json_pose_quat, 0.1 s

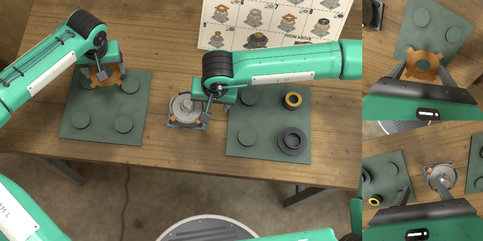R 511 -38 115, 0 0 -100, 26 97 0, 70. L 653 240 122, 0 0 -100, 1 100 0, 88. Camera 144 94 1049, 34 -5 -94, -14 -99 0
{"right": {"position": [0.511, -0.038, 0.115], "rotation": [0.000, -0.129, -0.992, -0.002], "gripper": 0.070}, "left": {"position": [0.653, 0.240, 0.122], "rotation": [0.002, 0.007, 1.000, -0.001], "gripper": 0.088}}

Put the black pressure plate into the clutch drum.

{"right": {"position": [0.490, -0.082, 0.105], "rotation": [0.001, -0.085, -0.996, -0.002]}, "left": {"position": [0.626, 0.192, 0.124], "rotation": [-0.003, 0.028, 1.000, 0.000], "gripper": 0.078}}
